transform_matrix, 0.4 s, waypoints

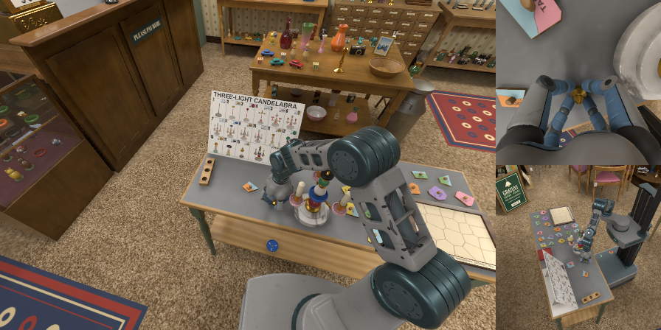R 479 122 18, 0 0 -100, -98 -20 0, 25, tips 0 -21 158, 21 0 158, 0 23 158, -22 0 158. Base. Head 8 50. Camera 16 174 788, 64 9 -77, 14 -99 0
matrix: 0.197 -0.980 0.004 0.479 -0.980 -0.197 -0.004 0.122 0.005 -0.003 -1.000 0.018; gripper: 0.025; thumb: 0.000 -0.021 0.158; index: 0.021 0.000 0.158; middle: 0.000 0.023 0.158; ring: -0.022 0.000 0.158
base: 0.000 0.000 0.000
head: 0.141 0.873

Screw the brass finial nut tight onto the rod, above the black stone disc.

matrix: 0.194 -0.981 0.003 0.478 -0.981 -0.194 -0.004 0.122 0.004 -0.002 -1.000 0.058; gripper: 0.007; thumb: 0.000 -0.008 0.153; index: 0.004 0.000 0.151; middle: 0.000 0.007 0.151; ring: -0.008 0.000 0.151
head: 0.139 0.873
